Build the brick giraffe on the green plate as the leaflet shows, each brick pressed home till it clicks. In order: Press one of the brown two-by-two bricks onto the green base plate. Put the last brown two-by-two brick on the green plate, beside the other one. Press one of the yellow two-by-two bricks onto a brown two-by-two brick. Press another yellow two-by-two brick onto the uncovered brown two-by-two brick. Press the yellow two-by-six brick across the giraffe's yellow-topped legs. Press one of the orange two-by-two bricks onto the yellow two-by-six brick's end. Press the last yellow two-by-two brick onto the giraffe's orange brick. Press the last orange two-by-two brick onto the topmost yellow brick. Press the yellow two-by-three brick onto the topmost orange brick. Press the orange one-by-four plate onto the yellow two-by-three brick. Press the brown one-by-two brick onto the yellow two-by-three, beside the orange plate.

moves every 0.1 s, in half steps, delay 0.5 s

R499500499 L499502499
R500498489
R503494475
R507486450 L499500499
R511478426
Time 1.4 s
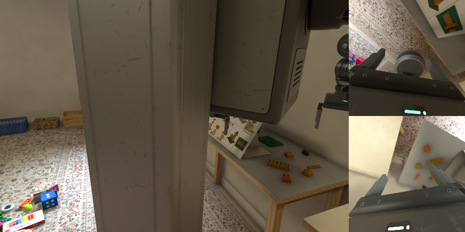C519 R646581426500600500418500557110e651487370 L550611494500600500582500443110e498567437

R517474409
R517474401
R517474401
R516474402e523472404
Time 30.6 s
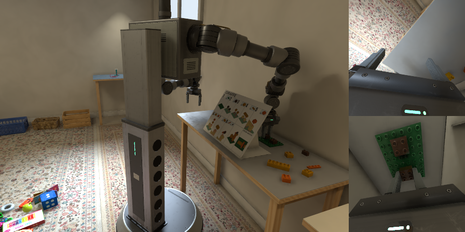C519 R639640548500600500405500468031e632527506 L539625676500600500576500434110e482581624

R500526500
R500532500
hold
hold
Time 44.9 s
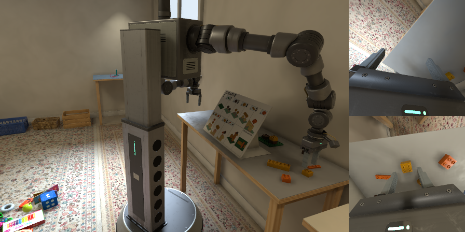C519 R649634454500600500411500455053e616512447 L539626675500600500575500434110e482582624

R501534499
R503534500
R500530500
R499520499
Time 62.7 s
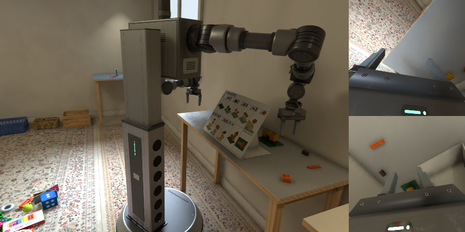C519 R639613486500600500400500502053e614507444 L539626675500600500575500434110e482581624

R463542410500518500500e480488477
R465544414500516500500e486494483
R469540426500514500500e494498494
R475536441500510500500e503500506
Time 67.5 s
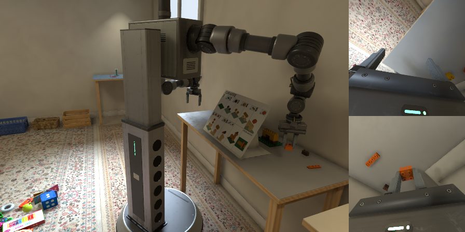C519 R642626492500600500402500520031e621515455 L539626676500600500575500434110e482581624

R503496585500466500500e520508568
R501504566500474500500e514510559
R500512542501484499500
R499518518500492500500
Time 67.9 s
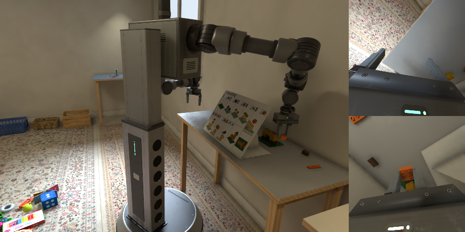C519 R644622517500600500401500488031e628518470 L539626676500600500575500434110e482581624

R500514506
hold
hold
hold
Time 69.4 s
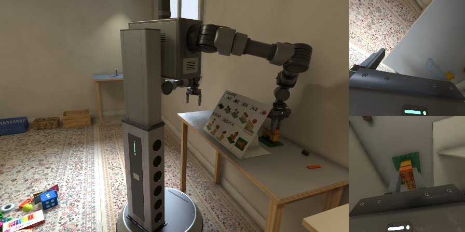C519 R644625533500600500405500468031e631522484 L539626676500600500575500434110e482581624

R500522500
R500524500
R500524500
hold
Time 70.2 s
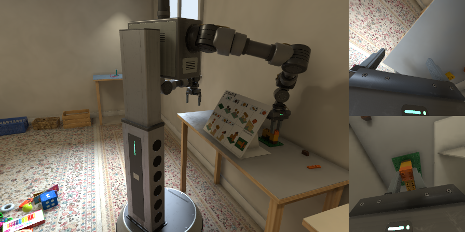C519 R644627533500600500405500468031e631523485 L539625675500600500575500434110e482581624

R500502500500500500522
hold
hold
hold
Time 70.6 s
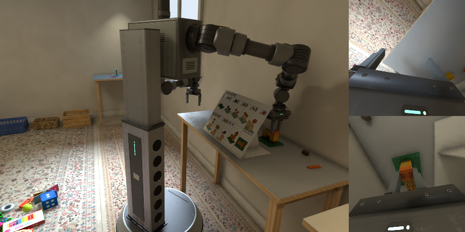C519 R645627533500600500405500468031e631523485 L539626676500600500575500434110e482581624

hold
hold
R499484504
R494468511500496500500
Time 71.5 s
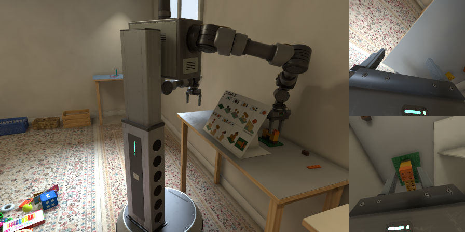C519 R644624533500600500405500468053e631522484 L539626676500600500575500434110e482581624

R459502603500456500500
R456500603500458500500
R455502599500462500500
R455502599500464500500
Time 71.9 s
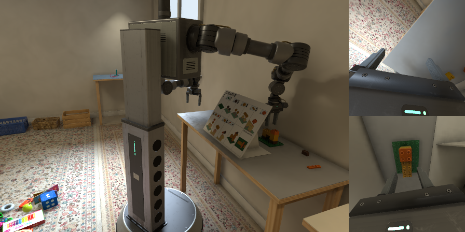C519 R638619551500600500419500441053e633522497 L539626676500600500575500434110e482581624

R455502599500464500500
R455502602500464500500
R453502603500464500500
R455502599500464500500
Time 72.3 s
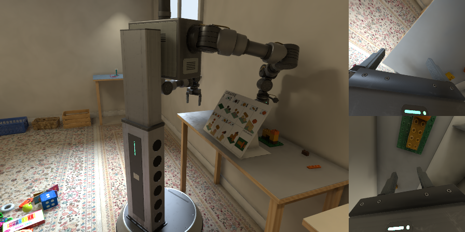C519 R630619573500600500441500419053e631523519 L539626676500600500575500434110e482582624

R453502598501464499500e451488595
R449504596501462499500
R442506592501462499500
R425514572500460500500
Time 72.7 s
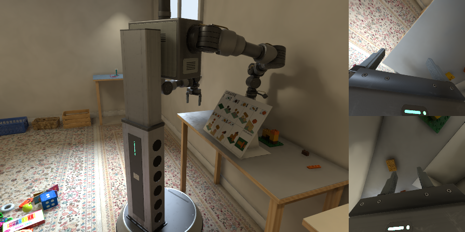C519 R620619594500600500465500406053e625524541 L539626676500600500575500434110e482582624

R412522548500462500500
R401530520500464500500
R398532500500466500500
R398534489501468501500
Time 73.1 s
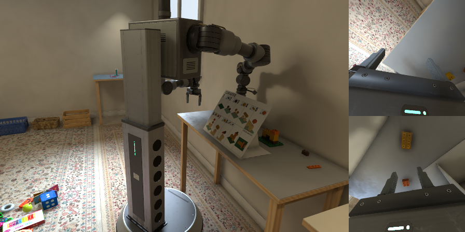C519 R609619615500600500492500400053e612523561 L539626676500600500575500434110e482581624

R398536489501470501500
R415534489500474500500
R431532490500478500500
R458528494500486500500
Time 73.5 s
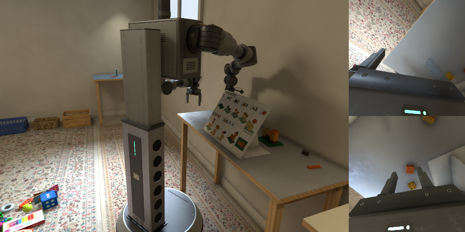C519 R592624621500600499516499401053e603527570 L539626676500600500575500434110e482581624

R477524497
R492514500500498500500
hold
hold
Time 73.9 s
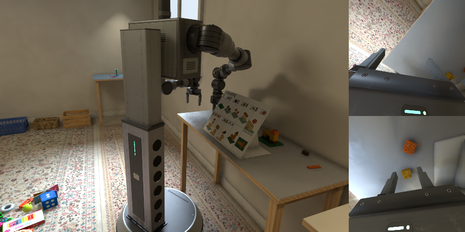C519 R572631619500600500537500407053e597532573 L539626676500600500575500434110e482581624

R500514500
R500526500500498500500
R499534499
R499534501
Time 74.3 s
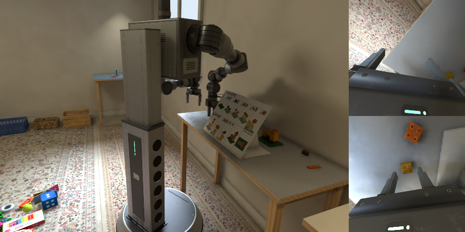C519 R567634619500600500541500409053e594534574 L539626676500600500575500434110e482581624

R499528501
R500520500
R500510500
hold
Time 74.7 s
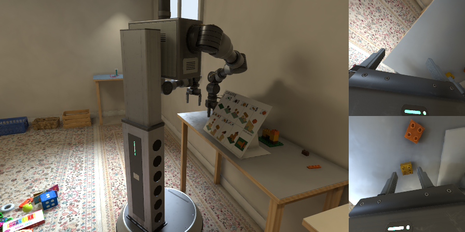C519 R567638619500600500542500409053e593537574 L539626676500600500575500434110e482581624

R500502500
R500502500500500500460
R500502500500500500460
R500502500500500500460
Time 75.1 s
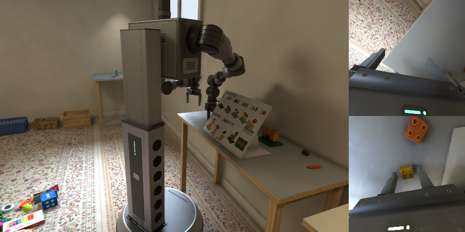C519 R567643619500600500542500409053e591540574 L539626676500600500575500434110e482581624

R500502500500500500464
hold
hold
hold
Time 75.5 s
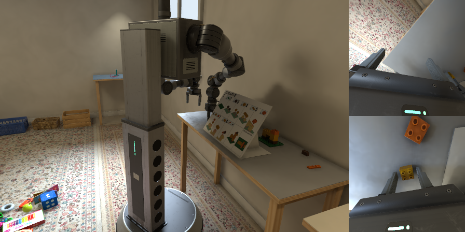C519 R567643619500600500542500409036e591540574 L539626676500600500575500434110e482581624

hold
R503484500
R511464500500502500500
R537446506500512500500e537454491
R562438508500520500500e544450487
R583442510500526500500e545450483
R596448511500528500500
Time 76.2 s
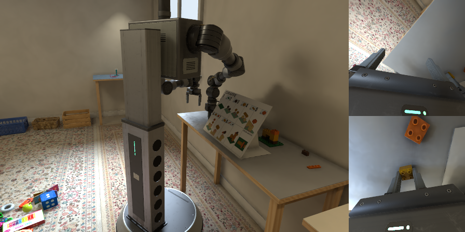C519 R567642619500600500542500409031e591539574 L539626676500600500575500434110e482581624

R599452511500530500500
R599454508500532500500
R598458490500536500500
R595464467500538500500
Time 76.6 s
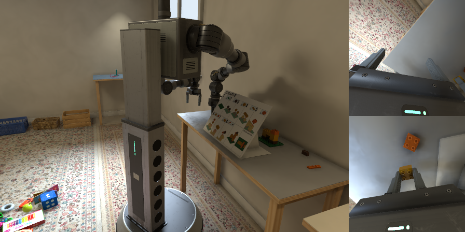C519 R577630620500600500533500406031e600530572 L539626676500600500575500434110e482581624

R582478438500540500500
R568490415500540500500
R554498401500538500500
R547500400500536500500e558494400
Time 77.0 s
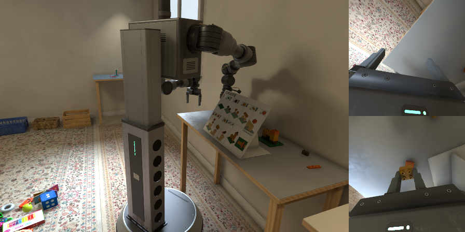C519 R598620622500600500510500401031e607523567 L539626676500600500575500434110e482581624

R545502398500538500500e551492398
R545502398499538501500
R545504398499536501500
R545504398500536500500
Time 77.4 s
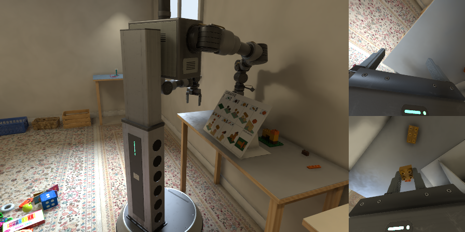C519 R614615607500600500481500402031e621522549 L539626676500600500575500434110e482581624

R545502398500538500500
R545502395500538500500
R542502398500540500500
R542502398499544501500e506484407
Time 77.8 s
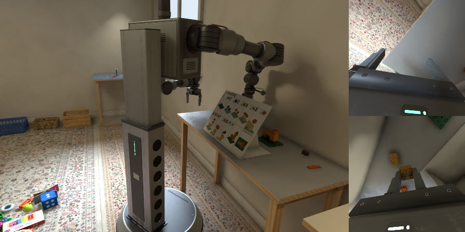C519 R624615585500600500454500411031e630521528 L539626676500600500575500434110e482581624

R540502398499546501500
R537504401500548500500
R531508409499544499500
R525514426500536500500
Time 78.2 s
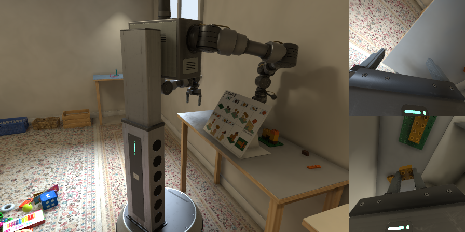C519 R633615563500600501432501427031e633520505 L539626676500600500575500434110e482581624

R514518458500522500500
R507522479500510500500
R501516496499504499500
hold
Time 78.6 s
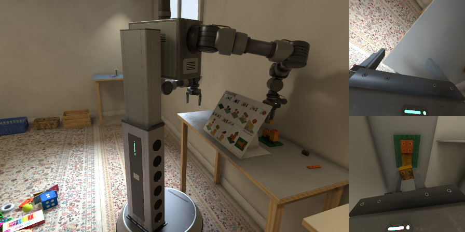C519 R642615541500600500411500455031e632518487 L539626676500600500575500434110e482582624

R500502500500500500500
R500500500
hold
hold
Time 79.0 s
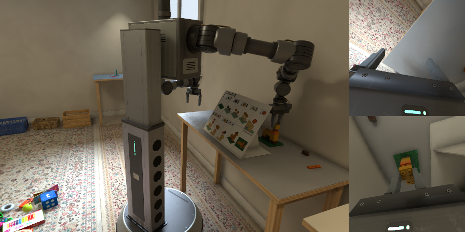C519 R644619533500600500405500468031e631520482 L539626676500600500575500434110e482582624

hold
hold
hold
hold
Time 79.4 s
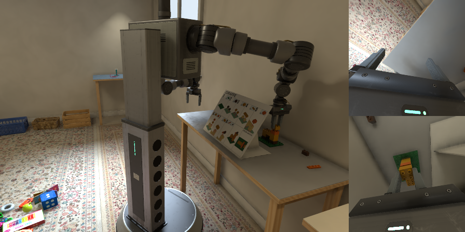C519 R644619533500600500405500468031e631519482 L539626676500600500575500434110e482582624

hold
R500506500
R500510503
R499512501
R500508500
R500508500
R500508500
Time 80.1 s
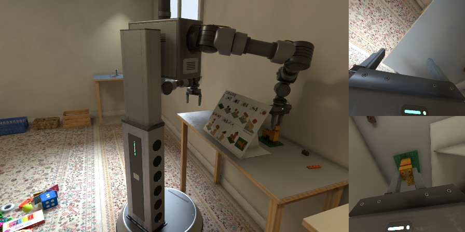C519 R644620533500600500405500468031e631520483 L539626676500600500575500434110e482582624

R500512500
R500518500
R500524500
R500524500
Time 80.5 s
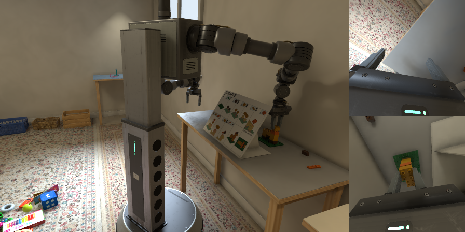C519 R644621533500600500405500468031e631520483 L539626676500600500575500434110e482582624

R499524499
hold
hold
R499514499
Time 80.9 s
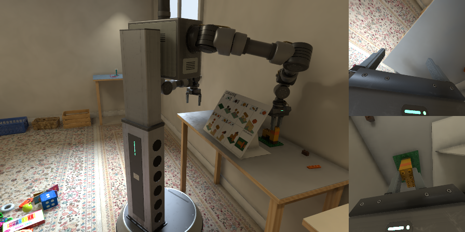C519 R644622533500600500405500468031e631521484 L539625675500600500575500434110e482581624

R499506499
R500504500
R500502500500498500522
hold
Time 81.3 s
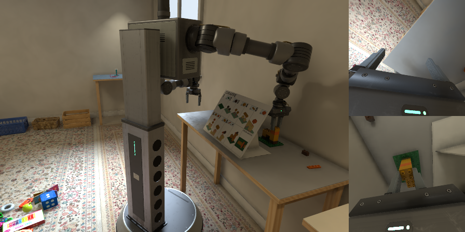C519 R644622533501600500405501469031e631521484 L539626675500600500575500434110e482581624

R499502499500500500500
hold
hold
hold
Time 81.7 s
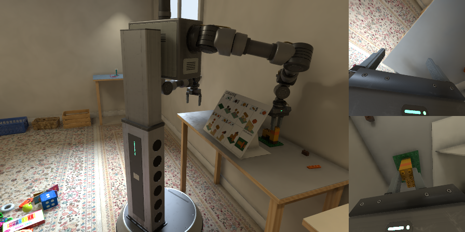C519 R645622533500600500405500468036e631521483 L539626676500600500576500434110e482582624

R499486504
R497470511500498500500
R487464535500494500500
R477470565500488500500e511486551
R469482588500484500500
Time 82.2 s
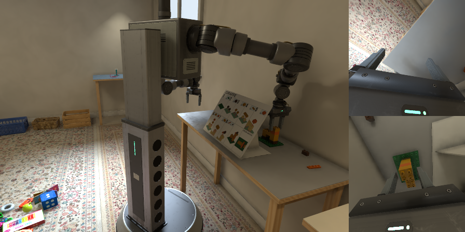C519 R644622533500600500405500468053e631521483 L539626676500600500575500434110e482582624

R466494599500482500500
R465500600499482501500
R465502603500480500500
R460502599500480500500
